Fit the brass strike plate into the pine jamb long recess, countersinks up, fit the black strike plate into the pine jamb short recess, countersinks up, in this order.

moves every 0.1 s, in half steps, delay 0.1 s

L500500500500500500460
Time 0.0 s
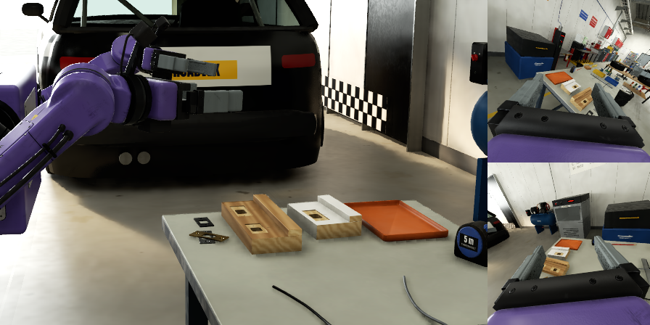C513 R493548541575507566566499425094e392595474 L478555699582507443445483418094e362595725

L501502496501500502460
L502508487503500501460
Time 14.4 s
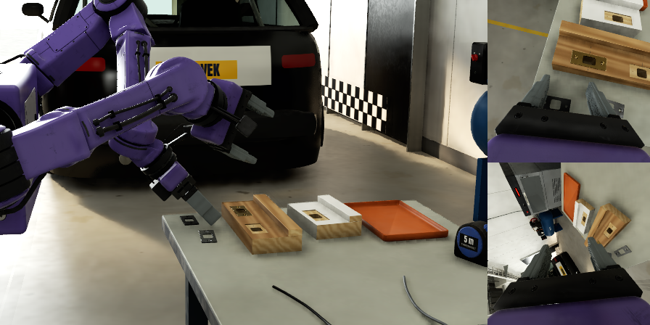C513 R509569576556546569466589469071e428560472 L486619627564574519528500404071e438522677

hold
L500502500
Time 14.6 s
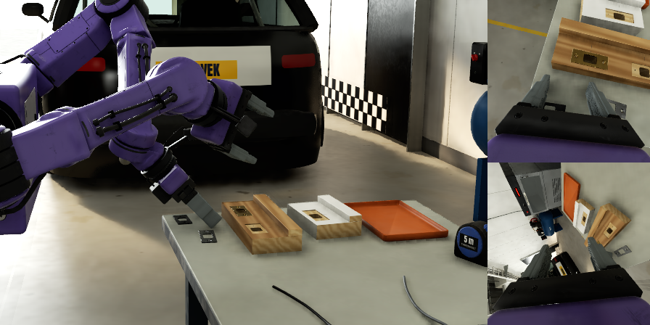C513 R509569576556546569466589469071e428560472 L486620627564574519528500404071e438522677

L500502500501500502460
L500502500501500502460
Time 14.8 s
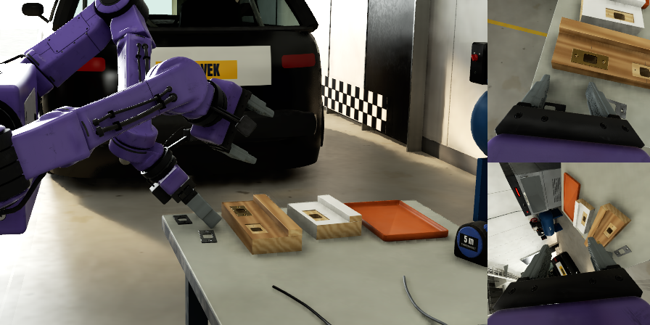C513 R509569576556546569466589469071e428560472 L486620627564574519528500404071e438522677

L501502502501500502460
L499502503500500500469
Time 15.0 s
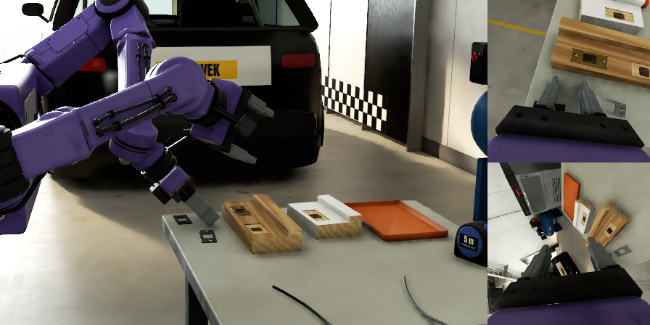C513 R509569575556546569466589469071e428560472 L486620627564574519528500404018e439522677

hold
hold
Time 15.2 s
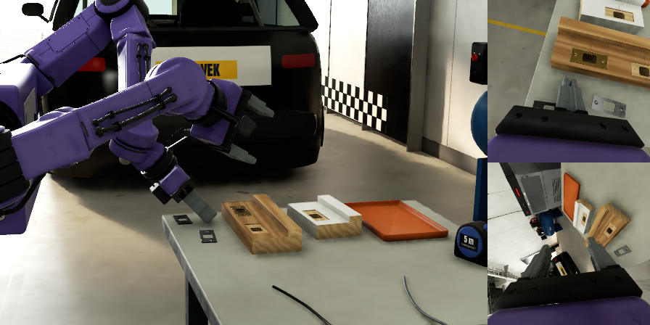C513 R509569575556546569466589469071e428560472 L487620627564575519528500404000e439522677

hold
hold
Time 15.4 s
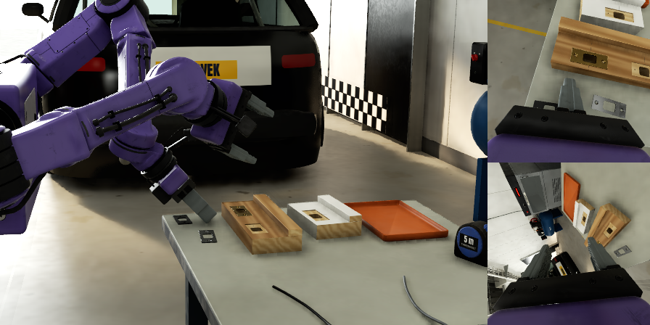C513 R509569575556546569466589469071e428560472 L486620627564574519528500404000e438522677

L499496503500500500540
L495490504500500500540
L489482506500500500540
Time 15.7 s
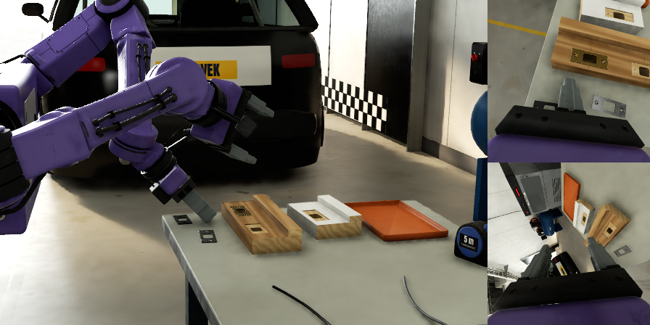C513 R509569575556546569466589469071e428560472 L486620627564574519528500404013e438522677

L478476505500500500540
L465472509500500500531
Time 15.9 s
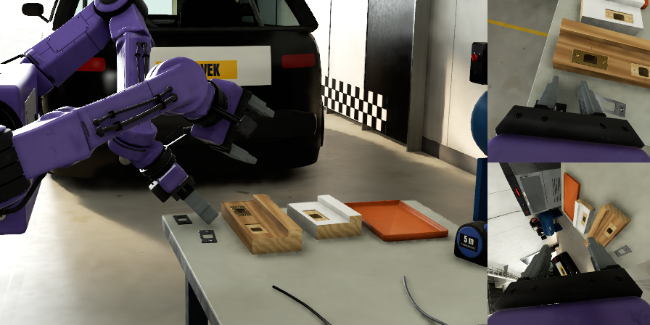C513 R509569576556546569466589469071e428560472 L485618628564574519528500404055e437521679

L455472510
L454476513
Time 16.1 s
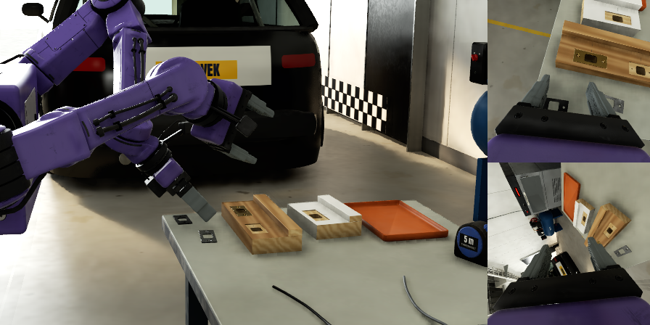C513 R509569576556546569466589469071e428560472 L482616628564574518528500404071e434519680

L458480512
L468486511
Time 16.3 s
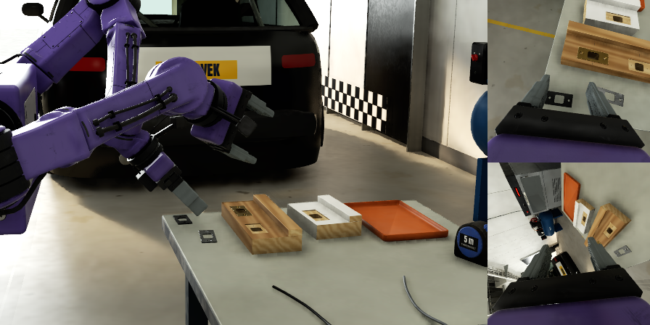C513 R509569576556546569466589469071e428560472 L478614629564574518528500404071e432517682

L477490507
hold
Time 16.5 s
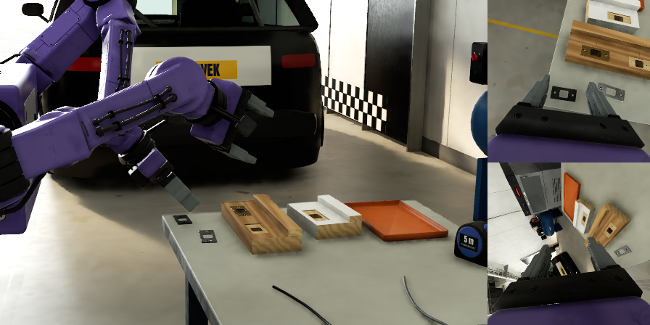C513 R509569576556546569466589469071e428560472 L475613630564574518528500404071e431516683

hold
L498500501
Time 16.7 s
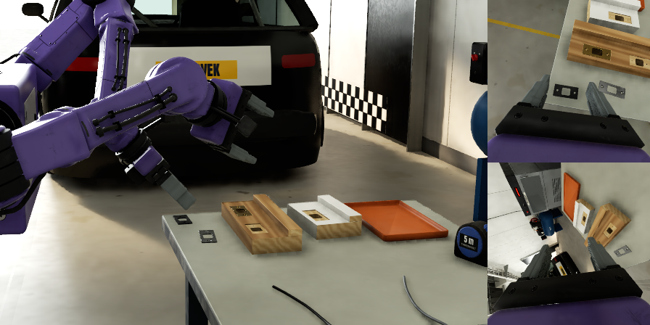C513 R509569576556546569466589469071e428560472 L474612631564574519528500404071e430516683

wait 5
L502506499
L504516501e506502487
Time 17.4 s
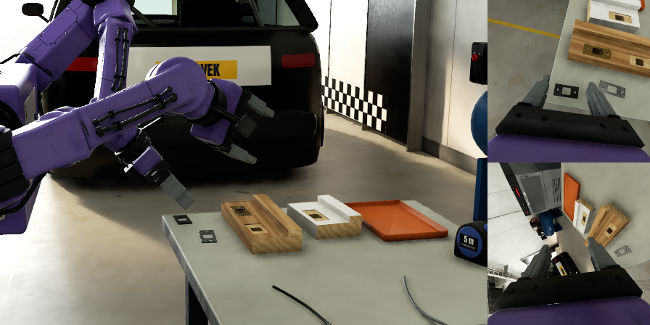C513 R509569576556546569466589469071e428560472 L474612631564574519528500404071e430516683

L509528501
L511536503
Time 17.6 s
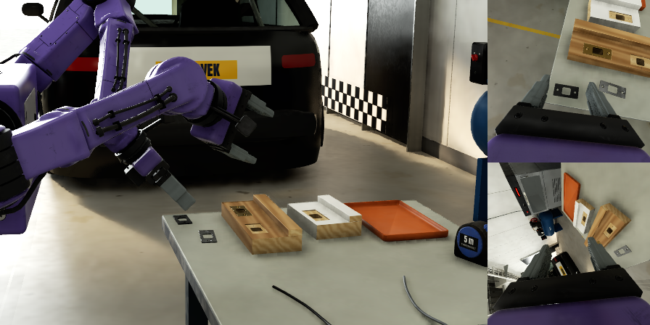C513 R509569576556546569466589469071e428560472 L474613631564574519528500404071e431516682

L509536501
L504530501500502500500
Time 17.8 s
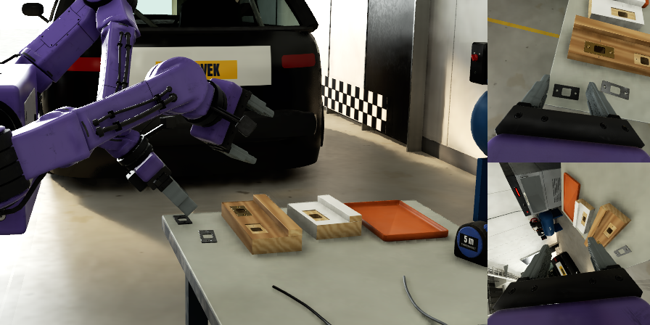C513 R509569576556546569466589469071e428560472 L475617631564574519528500404071e434518680

L501520502
hold
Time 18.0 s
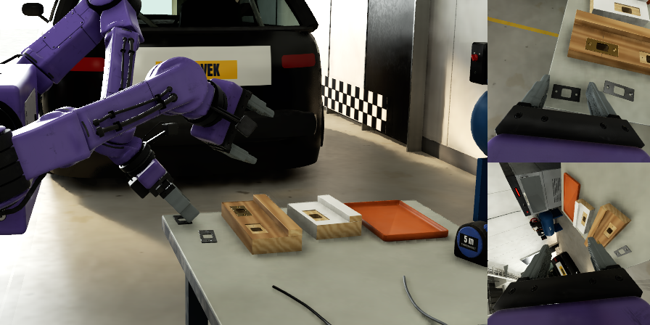C513 R509569576556546569466589469071e428560472 L476620631564574518528500404071e435519679

hold
L500502500
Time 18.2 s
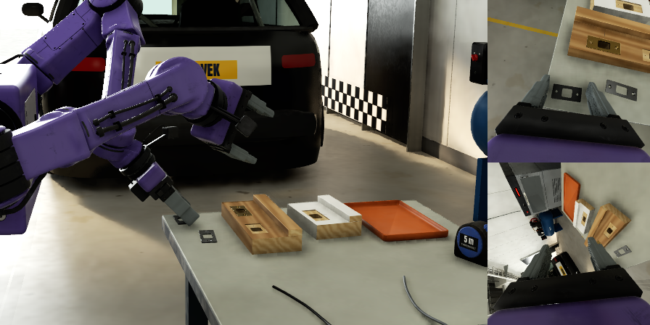C513 R509569576556546569466589469071e428560472 L476620631564574518527500404071e435519680

L500502500500500500460
L500502500500500500460
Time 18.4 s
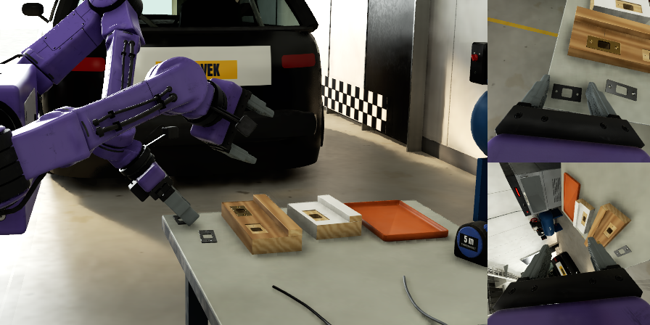C513 R509569576556546569466589469071e428560472 L476620631565574518527500404066e435519679

L500502500503500501460
L501502502503500501490
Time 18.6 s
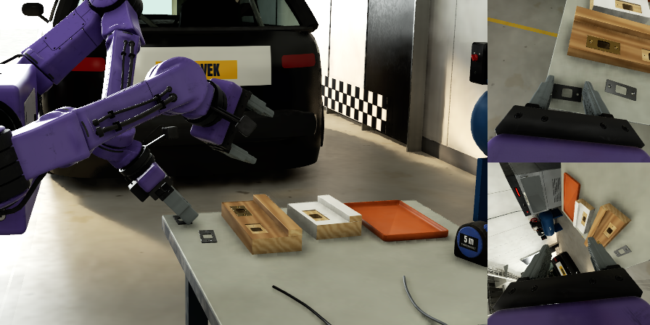C513 R509569576556546569466589469071e428560472 L476620631565574518527500404056e435519679

L501502502501500502490
L501502502500500500490
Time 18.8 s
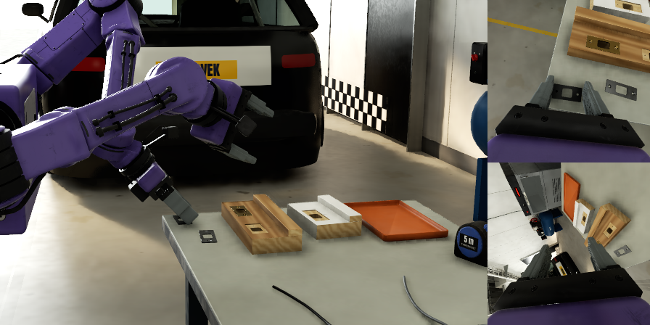C513 R509569576556546569466589469071e428560472 L476620631564574518527500404056e435519679

hold
hold
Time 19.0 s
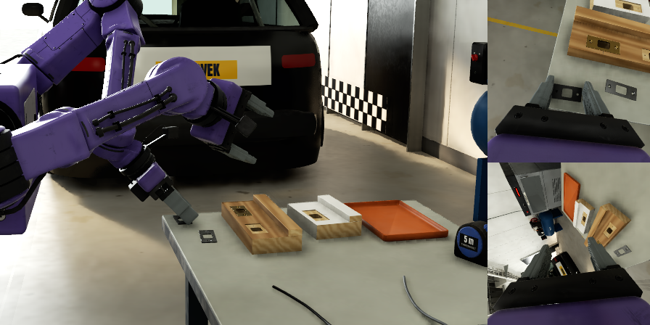C513 R509569576556546569466589469071e428560472 L476620631565574518527500404056e435519679

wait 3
L500494500
L500484500
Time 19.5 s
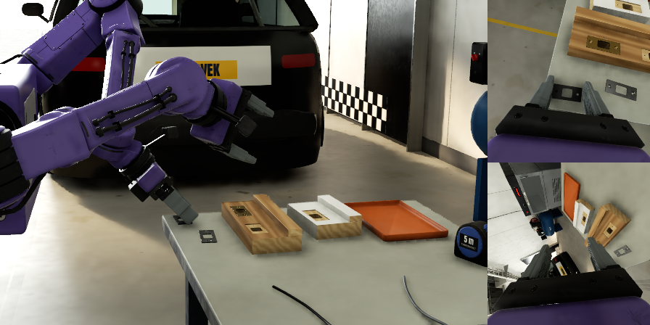C513 R509569576556546569466589469071e428560472 L476620631565574518527500404056e435519679

L502468499496498501500
L501456497490496501500
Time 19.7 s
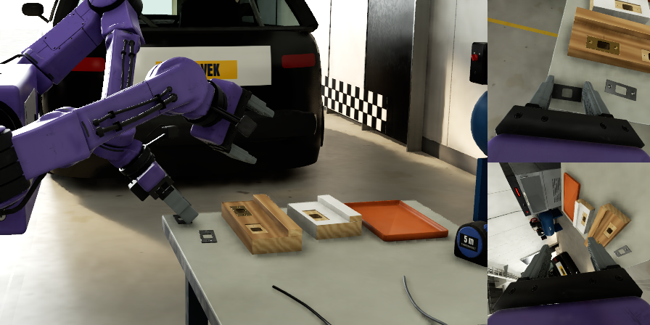C513 R509569576556546569466589469071e428560472 L476619631564574518527500404056e434518681

L506448494480494502500
L511446490472492505500
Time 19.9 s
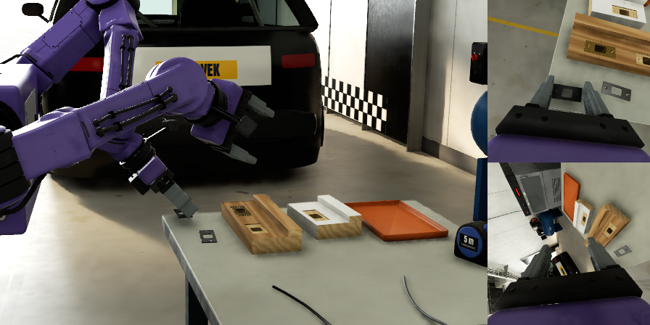C513 R509569575556546569466589469071e428560472 L476615631564575517528497404056e431518685

L521448487466490505500
L528452482459490505500
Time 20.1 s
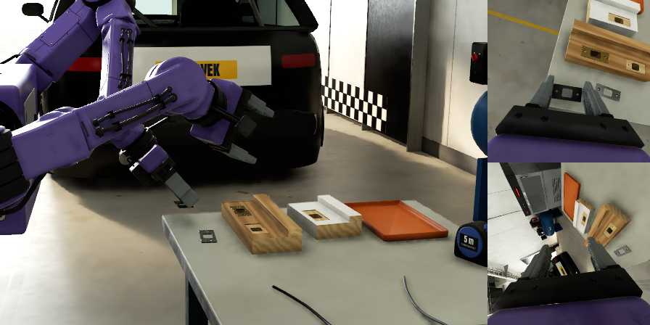C513 R509569576556546569466589469071e428560472 L477611630563577513530491405056e429518688

L530460484458488505500
L533464485458488505500
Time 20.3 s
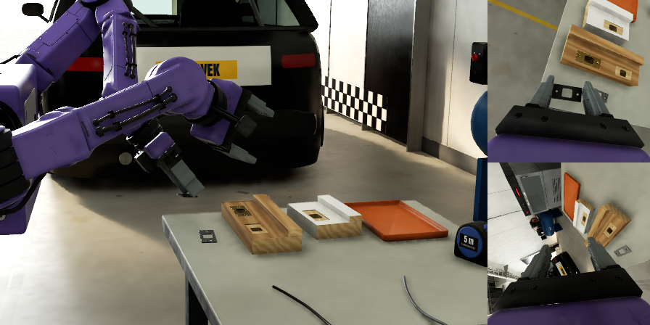C513 R509569576556546569466589469071e428560472 L480606628561579504534478409056e426521698

R502502506501500502500 L530468490458488505500
R502504512504500505500 L529472491458488505500
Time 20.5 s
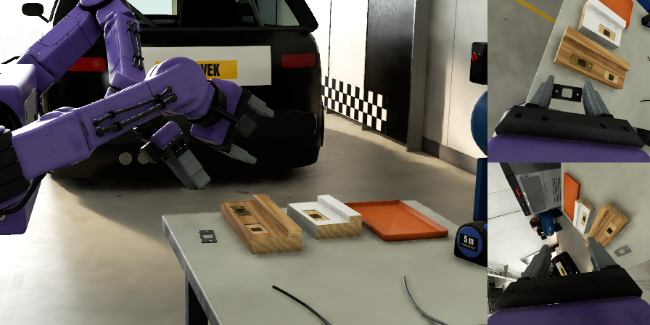C513 R509569576556546569466589469071e429560472 L483602627559580496538467414056e425525703

R504506520505502509500 L527474491458488505500
R505508528508504512500 L527476491458488505500
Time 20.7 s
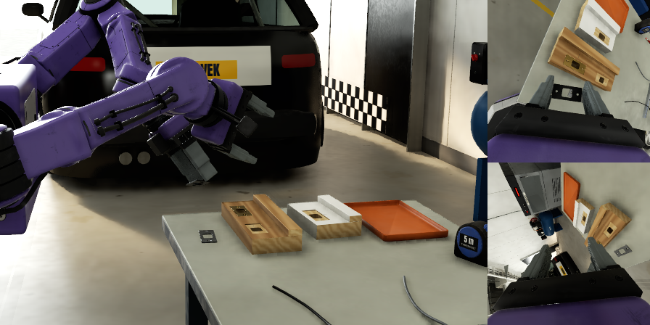C513 R509570577555546570465589470071e430559472 L485600626558580488542457420056e424529707

R507510534509504514500 L532474489458490505500
R507512535509504516500 L537476490458488505500
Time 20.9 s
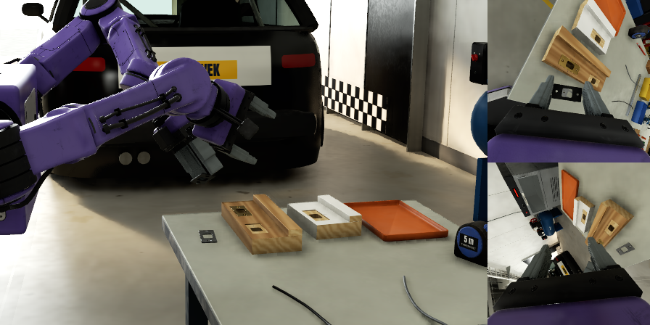C513 R509570579554546570461588473071e432557473 L487598625557579480546448428056e423532711

R508512537510504518500 L541476489457488504500e496536527
R508514537512504517500 L542476488457488504500
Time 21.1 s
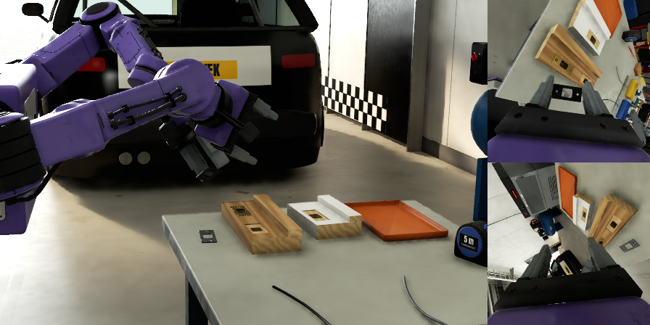C513 R510571582553547571457587475071e434556474 L490596624557578473549442434056e423534712

R508514537512504517500 L544474486457488504500
R508512537511504515500 L544472486458488505500
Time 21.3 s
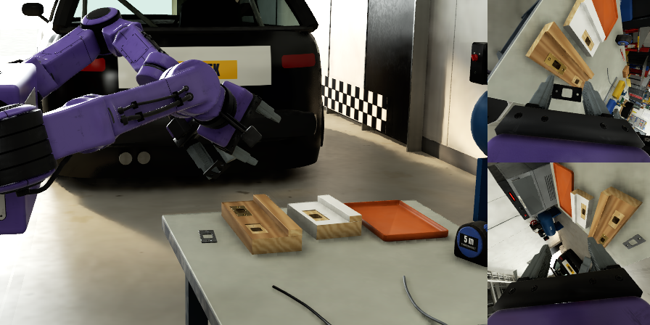C513 R511572585551547572452585478071e436554476 L494594623557575466552435445056e423537714

R508512537509504516500 L544472486458488505500
R508512537511504515500 L545472490458488505500
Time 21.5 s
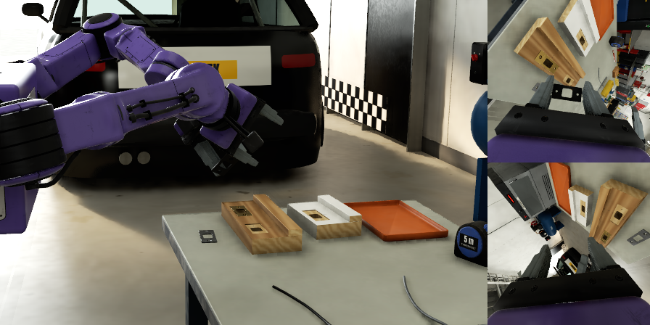C513 R512574589549547573447583483071e440551479 L499591622557570457556428458056e423542716

R507512540511504515500 L545472490457488504500
R505512542509502514500 L544472488457490504500
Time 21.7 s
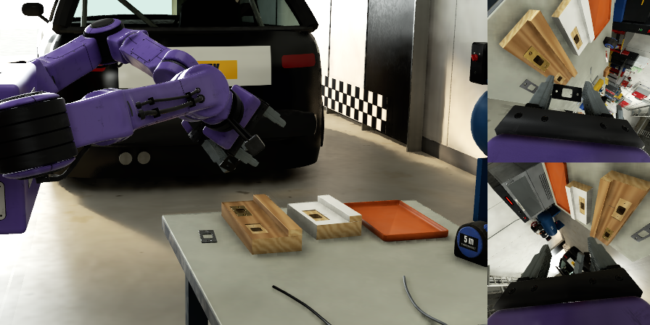C513 R512575593548547574442581486071e443550481 L503588621558565450559425470056e424545717

R505510549508502512500 L544472488458490505500
R505510553 L545472490458488505500
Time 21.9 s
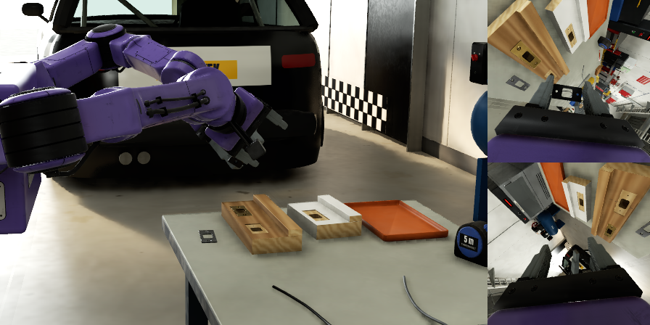C513 R513576595547547575440579488071e445549482 L505587620558560446560423479056e424546717

R503510556504502505500e536486534 L541472491461488504500
R502508552e535490535 L535478491465490503500
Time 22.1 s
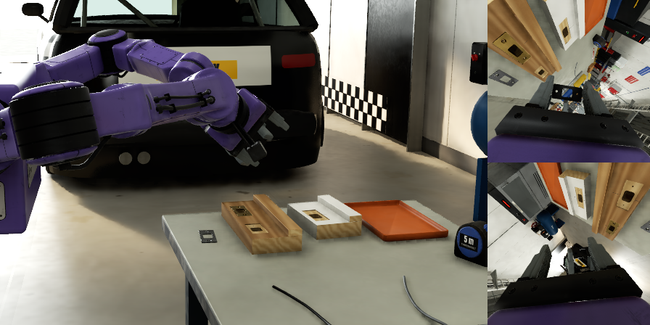C513 R513577600546547575437577490071e448548485 L510584619559554440562422491056e425549718

R500506540 L525482494475494502500
R500502527 L518488496484496501500
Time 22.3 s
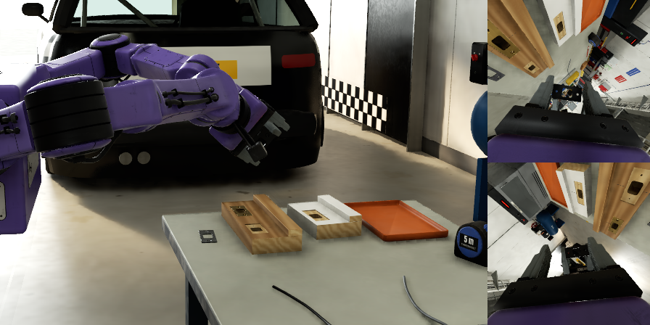C513 R514578606546547575436576491071e453546490 L514582618561547436563423504056e427553718

R500500513 L510492497492498501500
hold
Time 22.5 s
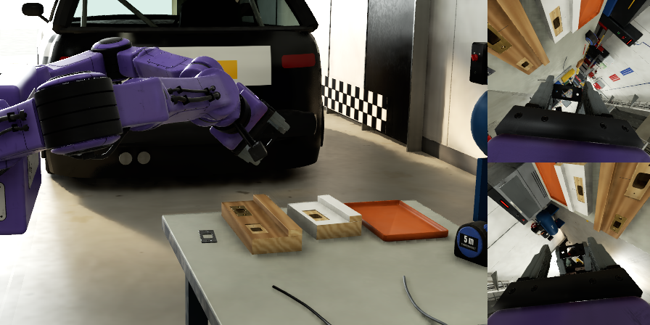C513 R514578608546547575436576491071e453546490 L515581618561544435564423507056e427553718

hold
hold
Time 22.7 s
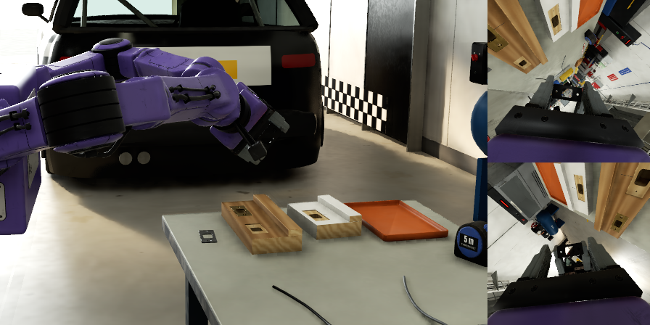C513 R514578608546547575436577491071e454546491 L515580618561544434564424509056e427553717

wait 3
R501500502
R500500506
R502502512
